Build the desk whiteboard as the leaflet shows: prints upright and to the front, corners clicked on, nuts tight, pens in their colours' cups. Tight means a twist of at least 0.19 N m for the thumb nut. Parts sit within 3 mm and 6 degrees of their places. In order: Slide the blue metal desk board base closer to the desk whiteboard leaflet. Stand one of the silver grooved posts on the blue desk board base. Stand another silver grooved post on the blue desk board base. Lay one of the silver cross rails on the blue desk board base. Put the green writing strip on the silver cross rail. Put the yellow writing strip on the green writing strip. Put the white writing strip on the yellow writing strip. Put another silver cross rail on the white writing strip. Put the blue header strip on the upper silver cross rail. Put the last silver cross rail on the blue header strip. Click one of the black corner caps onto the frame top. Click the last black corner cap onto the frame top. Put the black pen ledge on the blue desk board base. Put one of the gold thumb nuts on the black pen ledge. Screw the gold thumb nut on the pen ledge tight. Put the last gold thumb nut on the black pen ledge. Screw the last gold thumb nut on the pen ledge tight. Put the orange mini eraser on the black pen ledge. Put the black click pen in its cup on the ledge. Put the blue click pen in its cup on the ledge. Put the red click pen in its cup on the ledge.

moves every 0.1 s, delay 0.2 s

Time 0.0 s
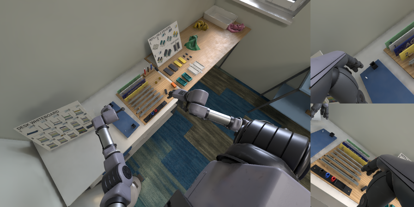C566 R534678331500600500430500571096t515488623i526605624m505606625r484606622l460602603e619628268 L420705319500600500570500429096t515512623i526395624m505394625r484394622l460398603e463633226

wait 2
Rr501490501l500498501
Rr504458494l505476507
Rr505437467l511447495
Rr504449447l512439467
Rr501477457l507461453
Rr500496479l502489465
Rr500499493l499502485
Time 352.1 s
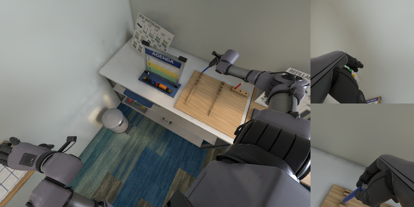C566 R604672406477597508556506583004t515537624i521557625m505556625r488543556l472540551e622593307 L381617257434571526572569492096t515512623i526395624m505394625r484394622l460398603e462650184

R474494470489487480500
R475497466490488481500
R477499466492489484500
R475501464495490488500
R472502460496489489500t501512496i499493497
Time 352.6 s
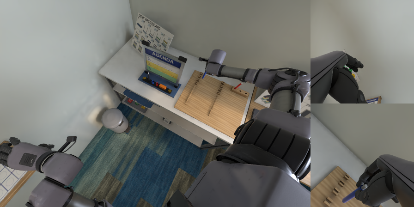C566 R592669390511599491539504592005t515537624i521557625m505556625r488543556l472540551e622591308 L381617257434571526572569492096t515512623i526395624m505394625r484394622l460398603e462650184

R466502456498489492500t501511496
R459501453501489496500m500496498
R455497455505490501500
R450494458508492506500t501513496m500495498
R451492469510495510500t502514495i499492497m500494497
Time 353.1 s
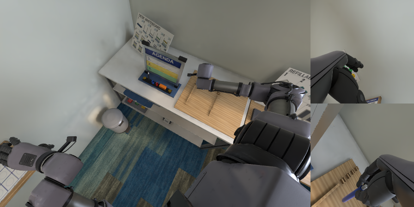C566 R576669370524597494522500597005t515537624i521557625m505556625r488543556l472540551e623600301 L381617257434571526572569492096t515512623i526395624m505394625r484394622l460398603e462650184

R453491481511498513500t502515495i499491497
R455493494511501513500
R457496504510502512500
R455502514508501509500t501514495
R450506523507500507500
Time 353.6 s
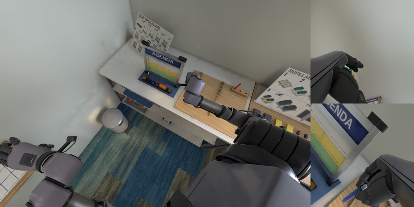C566 R549665360504599515520484597004t515537624i521557625m505556625r488543556l472540551e605636278 L381617257434571526571569492096t515512623i526395624m505394625r484394622l460398603e462650184

R445511529504499505500
R445514532501497503500t501513495i499492497
R445515534498495501500
R446515535496494499500t501512496m500495498
R446515535494492498500t501513496
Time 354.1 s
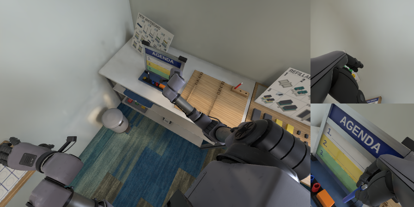C566 R521670375496598519518481597004t515537624i521557625m505556625r488543556l472540551e567648279 L381617257434571526571569492096t515512623i526395624m505394625r484394622l460398603e462650184

R448513534493491497500
R453511530493491497500
R463508524494493498500
R478506515496496499500
R492503506
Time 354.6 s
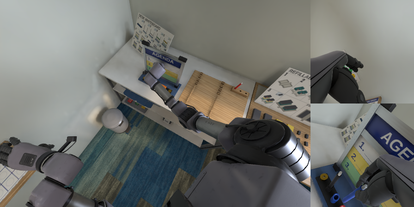C566 R497676390499600508504492600005t515537624i521557625m505556625r488543556l472540551e543642291 L381617257434571526571570492096t515512623i526395624m505394625r484394622l460398603e462650184

Rt501512496
Rt501511496
Ri499493497
Rm500496498
hold
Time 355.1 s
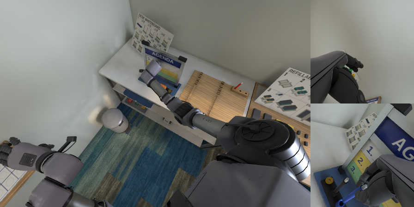C566 R493677392500600506501494600005t515537624i521557625m505556625r488543556l472540551e537638296 L381617257434571526572569492096t515512623i526395624m505394625r484394622l460398603e462650184

R501500501t501513495i499492497m500495497
Rt501515495i499491497m500494497
hold
Rt501517494i499490497m500493497
hold
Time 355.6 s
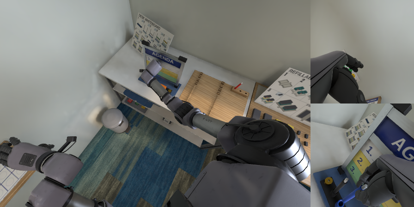C566 R494677392499600506501494600004t515537624i521557625m505556625r488543556l472540551e537638296 L381617257434571526572569492096t515512623i526395624m505394625r484394622l460398603e462650184

Rt501515494
R500503500t502514495i499491496m500494497
R500505499t502513496i499492497
R500506499t501512496m500495498
R500506499
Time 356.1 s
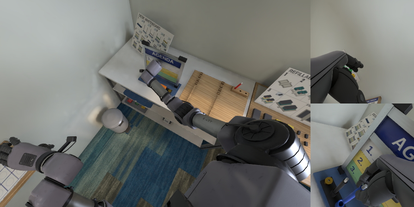C566 R494678392499600506502494600004t515537624i521557625m505556625r488543556l472540551e537638296 L381617257434571526572569492096t515512623i526395624m505394625r484394622l460398603e462650184

R500506500501499500500
R501506500t501512496
R501505499500500500500
R500505500t501511496i499493497m500496498
R499505500
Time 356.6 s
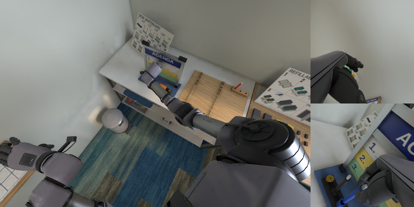C566 R494681392499600506501494600005t515537624i521557625m505556625r488543556l472540551e537638295 L381617257434571526572569492096t515512623i526395624m505394625r484394622l460398603e462650184

R500505500
R500505500t501512496i499492497m500495498
R500506500t502515495i499491497m500494497
R500505500
R500505500
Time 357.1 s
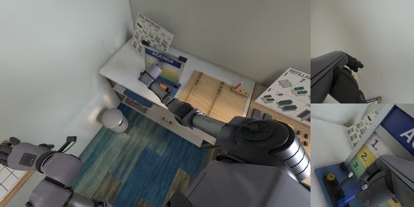C566 R494684392499600506501494600005t515537624i521557625m505556625r488543556l472540551e537638295 L381617257434571526572569492096t515512623i526395624m505394625r484394622l460398603e462650184

R500506500t501514495
R500506500
R500505500
R500504500
hold
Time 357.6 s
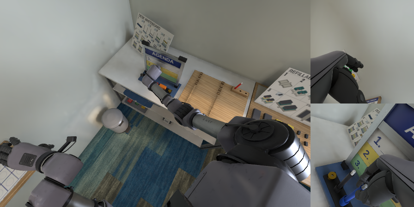C566 R494687392499600506501494600004t515537624i521557625m505556625r488543556l472540551e537638295 L381617257434571526572569492096t515512623i526395624m505394625r484394622l460398603e462650184

R500500500t501513496m500495498
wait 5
Rt501509497i500494498m500497498
Rt500502500i500499500m500499500
Rt500499500i500501500m500501500
hold
Rt500499500i500501500m500501500
Rm500501500
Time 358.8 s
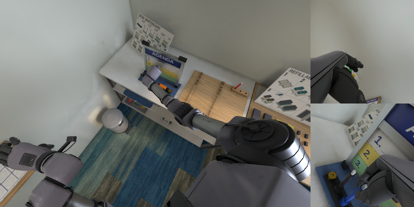C566 R494687392499600506501494600008t515535624i521558625m505557625r488543556l472540551e537638295 L381617257434571526572569492096t515512623i526395624m505394625r484394622l460398603e462650184

Rt500496500i500504500m500504500
Rt500496499i500505499m500505499
Rm500505500r500500501l500500501
Rt500499500i500501500m500502500r500499505l500499504
R500497500t500497501i500502501m500503501r500497506
R501487499i500502501r500498507l500499504
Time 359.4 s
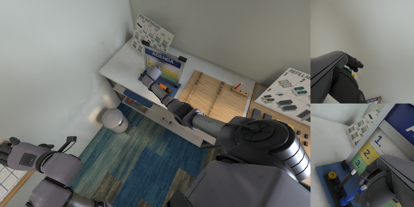C566 R494687392499600506501494600017t515531624i522563625m505563625r488542557l472540552e537638295 L381617257434571526572569492096t515512623i526395624m505394625r484394622l460398603e462650184

R503480498501502500500t500497500i500503500m500503500r500499505l500499504
R510484494504507499500m500502500r500500504l500499504
R519494487508512499500l500499503
R530506479512517499500l500499502
R538513474516521500500
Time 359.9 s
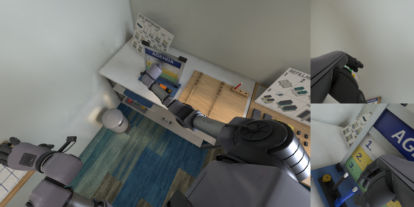C566 R498680390501599512510488599023t515528624i522566625m505566625r489540565l473538558e540641291 L381617257434571526572569492096t515512623i526395624m505394625r484394622l460398603e462650184

R544516470520521501500
R548516466521518502500
R552517464520514504500
R553517466517510505500
R552518472513507505500
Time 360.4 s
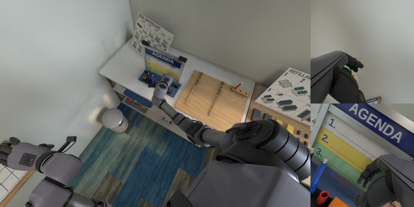C566 R519686377506591540540461583024t515528624i522566625m505566625r489540566l473537559e553650274 L381617257434571526572569492096t515512623i526395624m505394625r484394622l460398603e462650184

R548517479508504504500t500499500
R544515487503503504500
R542514493499502504500
R548516498496503504500
R556517503493505505500
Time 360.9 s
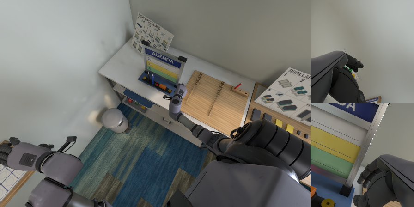C566 R546696365503585553552454571024t515527624i522566625m505566625r489540566l473537559e582650260 L381617257434571526572569492096t515512623i526395624m505394625r484394622l460398603e462650184

R561515511490507505500
R562510518487509505500
R560504524485511505500
R559498526484513504500m500501500
R559490527484514503500
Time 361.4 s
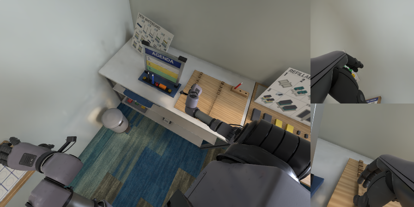C566 R578703371500593536566473570025t515527624i522566625m505566625r489540566l473537559e603639271 L381617257434571526572569492096t515512623i526395624m505394625r484394622l460398603e462650184

R558483525484516503500
R557477521484517501500
R556473515485517499500
R557471510487517497500
R557471505489518496500
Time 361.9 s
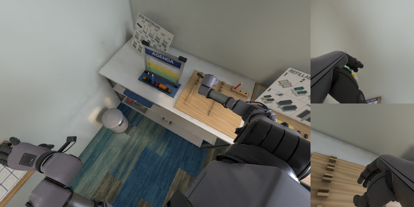C566 R606695382501599511583493555025t515527624i522566625m505567625r489540566l473537559e614624289 L381617257434571526572569492096t515512623i526395624m505394625r484394622l460398603e462650184

R557471500492518495500
R558473496494517494500i500501500
R560477493496516495500
R561482491499516496500
R560489490503516498500
